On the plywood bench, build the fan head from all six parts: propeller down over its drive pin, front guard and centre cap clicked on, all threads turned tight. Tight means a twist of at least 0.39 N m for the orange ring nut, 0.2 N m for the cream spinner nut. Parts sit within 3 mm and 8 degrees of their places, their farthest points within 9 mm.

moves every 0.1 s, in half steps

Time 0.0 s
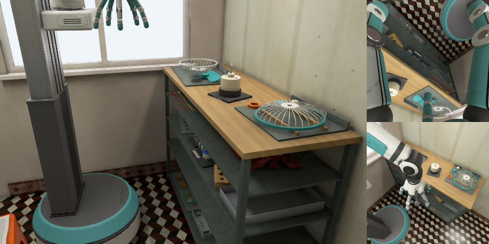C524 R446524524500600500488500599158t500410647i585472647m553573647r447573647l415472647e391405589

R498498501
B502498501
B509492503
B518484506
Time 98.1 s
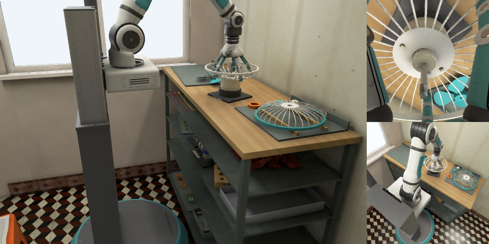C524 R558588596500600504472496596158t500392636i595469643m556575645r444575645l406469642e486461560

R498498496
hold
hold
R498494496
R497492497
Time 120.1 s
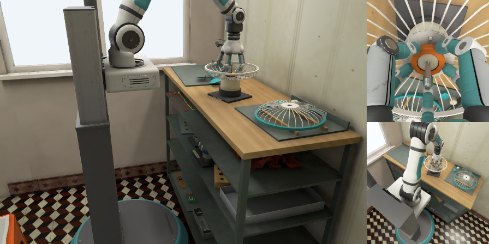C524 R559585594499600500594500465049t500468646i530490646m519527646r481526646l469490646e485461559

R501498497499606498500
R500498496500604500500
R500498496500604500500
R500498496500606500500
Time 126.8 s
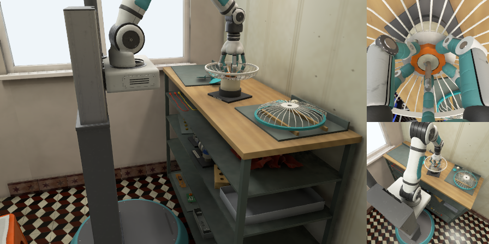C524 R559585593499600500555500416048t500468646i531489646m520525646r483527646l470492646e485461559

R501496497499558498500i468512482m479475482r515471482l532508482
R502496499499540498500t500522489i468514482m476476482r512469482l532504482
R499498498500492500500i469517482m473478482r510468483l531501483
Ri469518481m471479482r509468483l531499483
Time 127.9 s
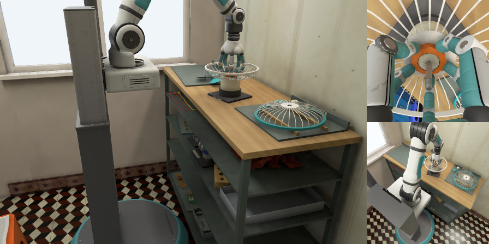C524 R558585593499600500541500409050t500468646i532488647m522525647r484528646l470493647e485461559

Rr499500500
R498494496t500500499i501500499m500501499l500499499
R498486496500494500500t500497499i502500499m501502499r498501499l498499499
R498476496500482500500t500496499i504499499m502503499r498502499l497498499
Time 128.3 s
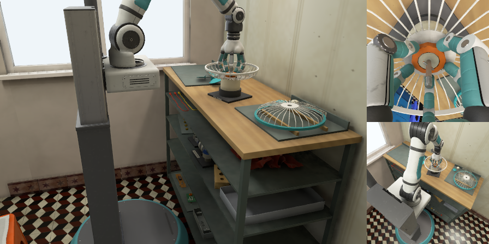C524 R559584593499600500542500409053t500466645i534487647m523527647r482529646l469492646e485460559

R498458496500472500500t500496501i503500500m501503500r497503500l495498500
R499440498502466499500m500503500r496502500l496497500
R498430501502462499500m499502500
R496430506500462500500i500501500m499502500r498500500
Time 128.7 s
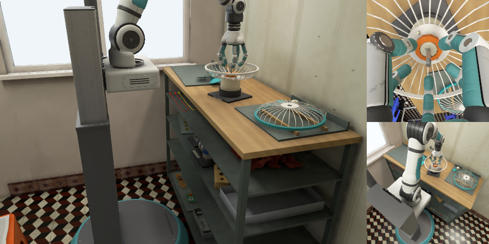C524 R558572594500600500562500422061t500462646i537487647m524530646r479532646l464489646e479457556

R493446528500462500500
R490464551501462502500
R487480577501462502500
R481492592500462500500
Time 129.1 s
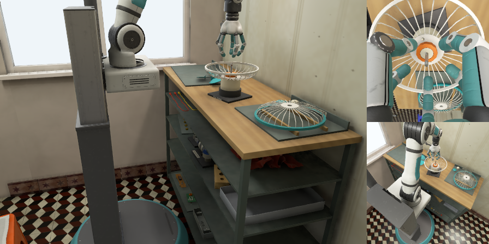C524 R557564604499600500582501443061t500462646i537488647m523531646r478532646l464488646e477457559

R478500600500462500500
R479504602500462500500
R480510600502462499500
R480514600502462499500
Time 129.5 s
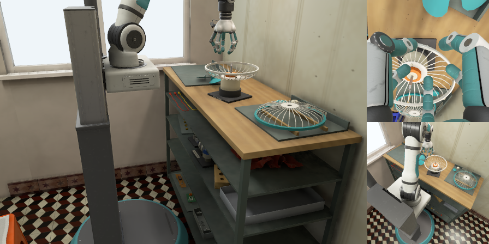C524 R553565627500600499595500469061t500462646i537488647m523531646r478532646l464488646e480461569

R481524597502462499500
R482536594503462501500
R483554583503462501500
R484570571502462499500
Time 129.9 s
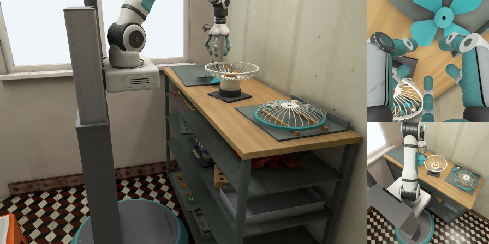C524 R549573648499600500600501497061t500462646i537488647m523531646r478532646l464488646e485469581

R487580557502462499500
R490584544502462499500
R495576531502462499500
R496564520502464499500
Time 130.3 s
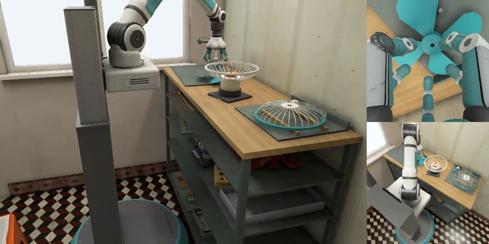C524 R547591659500600500597500526061t500462646i537488647m523531646r478532646l464488646e489478591

R495546509502470499500
R496530500502476499500
R498512496
R500502496500496500500
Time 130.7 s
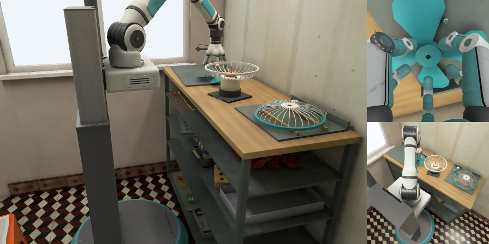C524 R547599660500600500591500542061t500462646i537488647m523531646r478532646l464488646e491482593

R499498498
hold
hold
R498498496
R500500496500496500500t500503500i496501500m498498500r501498500l502500500
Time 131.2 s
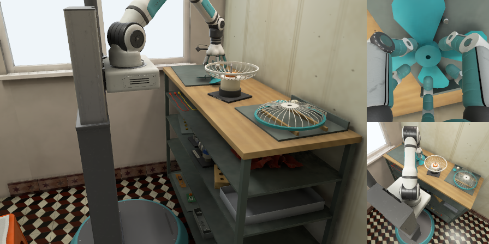C524 R547599660500600500590500543061t500462646i537488647m523531646r478532646l464488646e491482594

R503504497500488500500i496501499r501497500l503501500
R504510498500482500500t500510497i486505495m491489496r508488496l513504496
R502516499502480499500t500501500i499501500m499499500r500499500l501500500
R501516497502484499500t500504499i494502499m496495499r503496499l505502499
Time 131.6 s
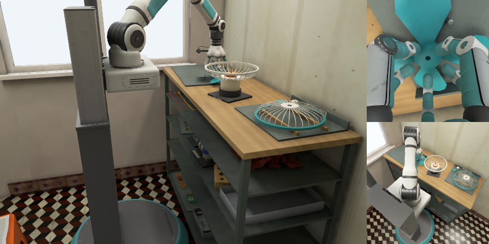C524 R548602660500600500585500553046t500469645i528491644m518525645r482525644l471491644e492484594

R498514496500492500500t500496501i505498502m503504502r497504502l495499502
R499508498t500497501
R499502498
Rl498499501
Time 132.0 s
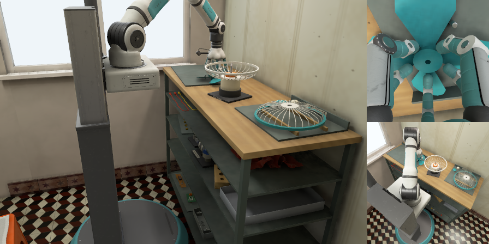C524 R548604660500600500583500556054t500465646i533489646m521529646r480528646l467490646e493485595

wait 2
Rt500503500i498501500m498497500r502498500l503501500
Rt500505500i496501500m497496500r502497500l505501500
Rr502497500
Rt500505500i496501500m497496500r502497500l505501500
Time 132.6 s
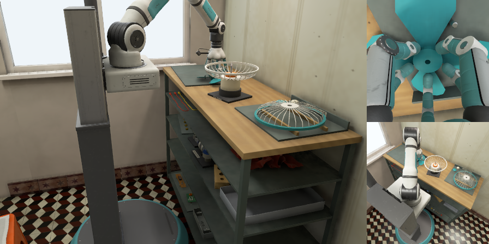C524 R548604660500600500583500556047t500469646i530490646m518526646r481526646l470490647e492485595

Rt500505500i496501500m497496500r502497500l505502500
Rt500505500i496501500m497496500r502497500
Rt500499500i496502501m501500500r502497501l500500499
Ri501500500r501499500l500500499
Rt500507497i493502497m494492496r504494497l510503496
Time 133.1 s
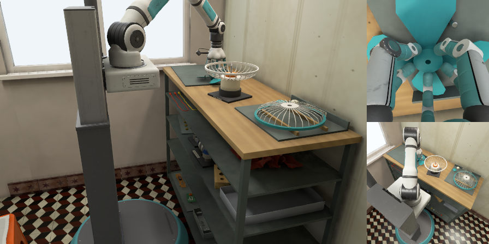C524 R548604660500600500583500556044t500470647i527491647m518525647r483523647l472491647e492485595

Ri493503496m494491496r505494496
hold
Ri493503497
Rr503495498
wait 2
Rt500503499i497501499m497496499r501498499l504501499
Rt500499500i501500500m500500501r501500500l501500500
Rm500501500r500501500l499500500
Rt500499500i501500500m501500500
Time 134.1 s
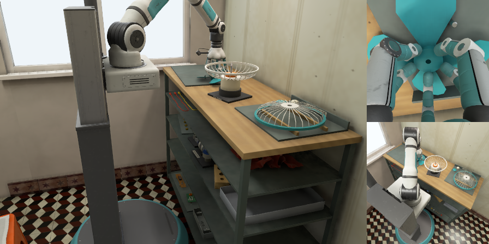C524 R548604660500600500583500556042t500471647i528491646m518524647r484523646l473492646e492485595

Rt500499500i501500500m501501499r499501500l499500500
Rt500499500r499501500l499499500
Rt500497500i503499500m502503500r498503500l497499500
Ri504499500m502503500r497503500l496499500
Rm501502500r498502500l497499500
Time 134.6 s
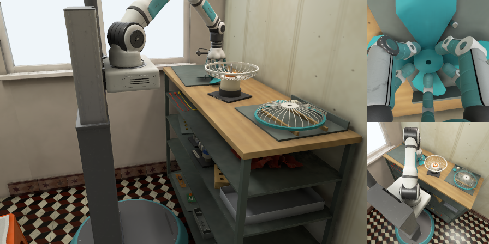C524 R548604660500600500583500556048t500468647i531490646m520527647r482526646l470491646e492485595

Rt500499500i501500500
hold
R499498498m500499500
R499500498l500499500
Rt500499500r499500501
R497502497
hold
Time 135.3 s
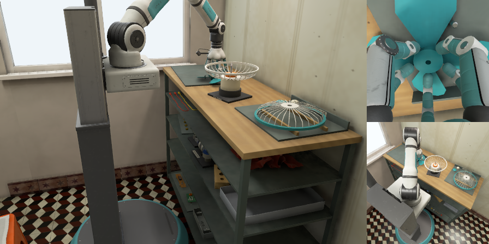C524 R548604660500600500583500556050t500467647i531490646m520526647r481526647l469491646e493485595

Rl499499501
hold
hold
hold
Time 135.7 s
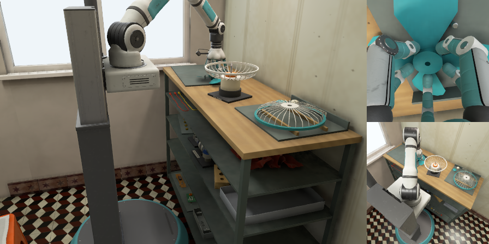C524 R548604660500600500583500556050t500467647i531490646m520526647r480526647l469491646e492485595

Rt500504500i498501501m498498500r503497500l502500501
Rt500505500i497501501m497496500r504496500l504501501
R499500498t500505500i496501500r504496500l505501500
Rt500505500i495502500m499500500r500500499l501500500
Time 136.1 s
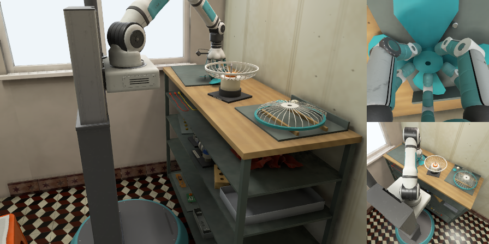C524 R548604660500600500583500556044t500471647i529491647m519525647r483524648l472491647e493485595

Rt500500499i497501500
Rt500506497i492503496m494492496r506491496l509503496
Rt500511494i485504492m489484492r512484492l517505492
Rt500516493i479506489m486480489r515479489l523507489
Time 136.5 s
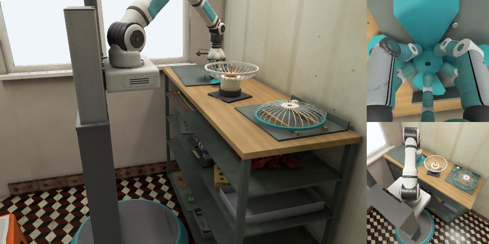C524 R548605660500600500583500556042t500472646i527491646m518523646r483523646l472491646e493485595

Rm486482489r514481489
hold
hold
R498488496l521506490
R498474496
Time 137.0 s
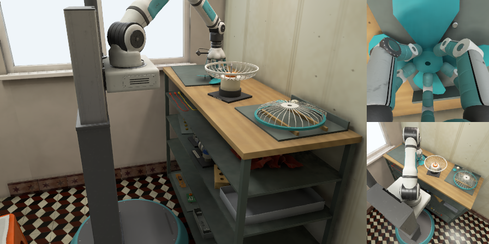C524 R548603660500600500583500556041t500472646i526491646m517523646r483523646l473492646e492485595

R499454498
R498438496500502500500
R499418494499504498500
R499406487497504499500
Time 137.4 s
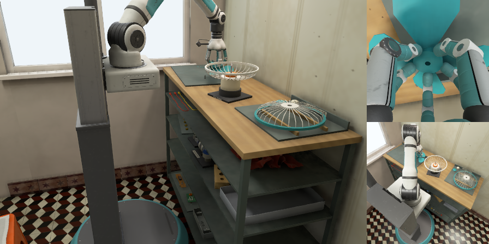C524 R548589659501600500584500554041t500472646i526491646m517523646r483523646l473492646e489479591

R501400482497504499500
R502398475497504499500
R504402465497506499500i482507491m488482490l518505491
R506408451
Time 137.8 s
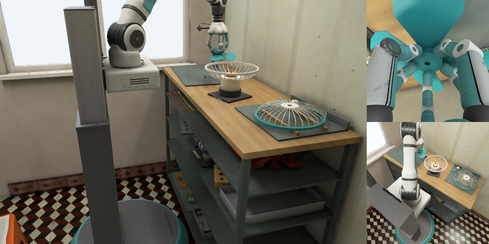C524 R549568653501600498586500551039t500473646i525492645m516524646r484520646l475492646e484471584

R510426431499504498500
R512444415497504499500i483505492m489481490
R514462406497506499500
R516478400497506499500
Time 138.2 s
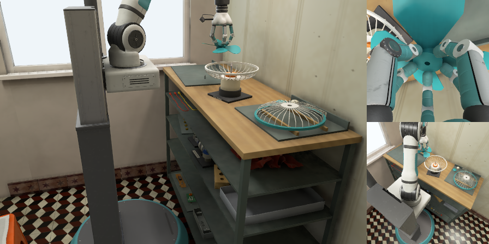C524 R552557635502600497588499548039t500473646i525492645m516524646r484520646l475492646e480462573

R514486397497504499500m490480489l517507491
R514490397497504499500
R516492396497504499500
R516496396497504499500
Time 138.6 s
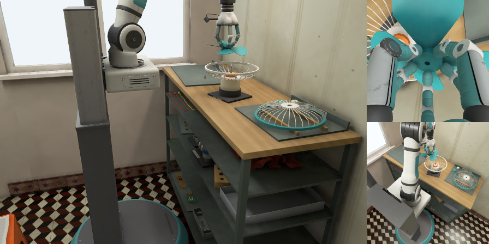C524 R555556613503600495589500546038t500473646i525492645m517523646r485521646l475492646e476457562

R514502401497504497500
R511510409497504497500
R509520428497506499500r513483489
R507528448
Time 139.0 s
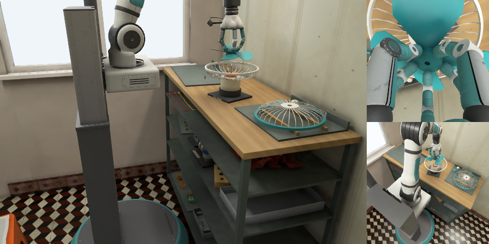C524 R558559596504600494591499542038t500473646i525492645m517523646r485520646l475492646e473455556

R503530472497504499500
R499524489
R497512497
hold
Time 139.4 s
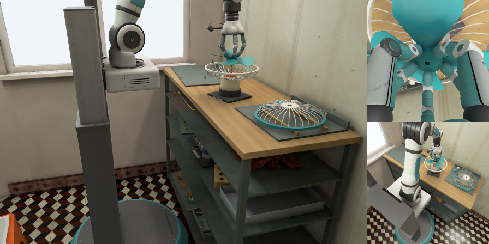C524 R558564594504600493591499541038t500473646i525492645m517523646r485520646l475492646e475456556

hold
R499498498496500495500
R498500501491500491500
R496500502488498488500t500515493i484506493m490480489r513483488l516507492
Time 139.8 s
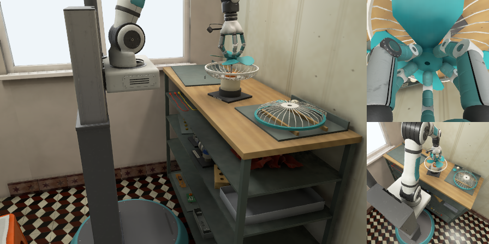C524 R558564594508599488591497541038t500473646i525492645m517523646r485520646l475492646e474455557

R498498501485498487500
R498498501489498490500
R498500501492498493500
R499498498496498495500
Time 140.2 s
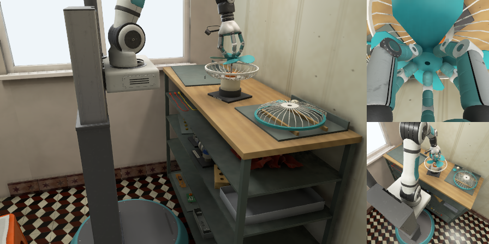C524 R558564594515597481590494543038t500473646i526492645m517523646r485521646l476492646e473455558

R498498496
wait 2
Rm490480489r513482488
hold
R497500497
R497504497
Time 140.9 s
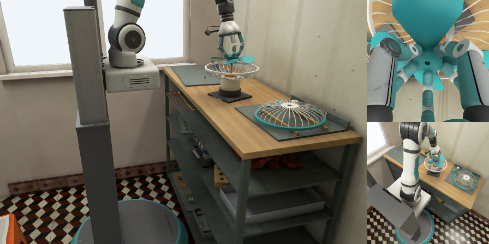C524 R558565594516597481590494543038t500472646i526492646m517523646r485521646l476492646e473455558

R498506496
R498508496
R498508496
R498508496i484506493r513481487
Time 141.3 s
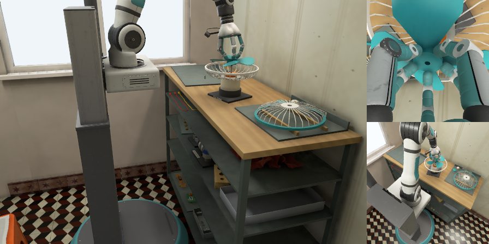C524 R558567594516597481590494544038t500472646i526492646m517523646r485521646l476492646e473456558

R499508498
R497510499
R497510497
R498508496
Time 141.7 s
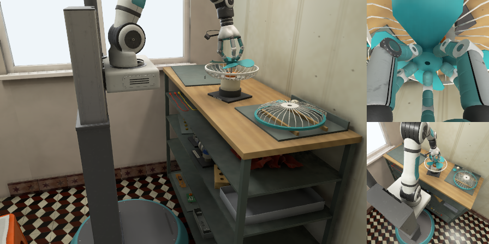C524 R558569594516597481590494544038t500472646i526492646m517523646r485520646l476492646e474456559

R498508496
R499508498
R499508498
R498508496
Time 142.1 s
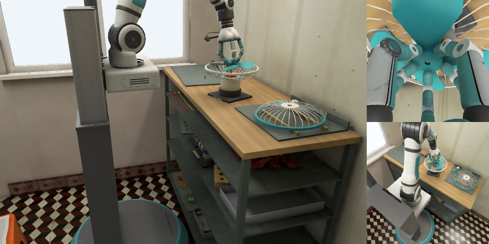C524 R558571594516597481590494543038t500472646i526492646m517523646r485520646l476492646e475457560

R498508496i485507493m490480489r513481486l515508492
R498508496
R499508498
R499510498
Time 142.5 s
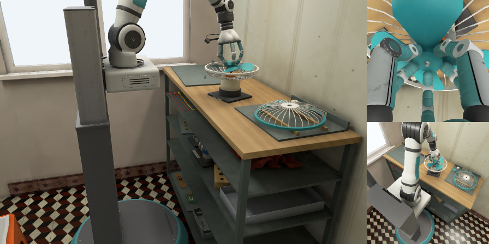C524 R558574594516597481590494543038t500472646i526492646m518523646r485521646l476492646e476457560

R497510499
R497508497
R498506496
hold
